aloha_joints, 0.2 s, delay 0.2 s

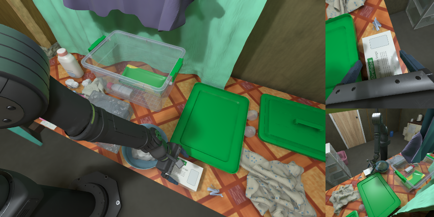R joints 48 62 89 92 -26 127, 364 -525 82, -4 -61 -79, -100 7 0, 110. Camera 218 -499 758, 50 20 -85, 37 -93 1
[0.833, 1.085, 1.548, 1.604, -0.458, 2.220, 1.00]

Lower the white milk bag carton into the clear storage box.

[0.840, 1.108, 1.530, 1.587, -0.454, 2.233, 1.00]
